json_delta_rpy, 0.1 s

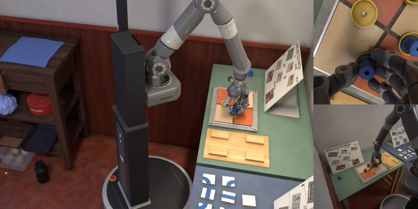R 446 -172 67, 0 1 -100, 99 -12 0, 24, tips 0 -23 176, 30 17 177, 0 24 179, -30 15 177. Base. Camera -595 -1475 1390, 31 71 -63, 92 -40 1

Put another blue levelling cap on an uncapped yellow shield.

{"arm": {"position": {"x": -0.6, "y": -0.4, "z": 0.3}, "rotation": {"roll": 0.2, "pitch": 0.4, "yaw": -11.4}, "grip": 0.06, "thumb": {"thumb_x": 0.0, "thumb_y": -1.9, "thumb_z": 0.1}, "index": {"index_x": 0.0, "index_y": 1.2, "index_z": 0.0}}}
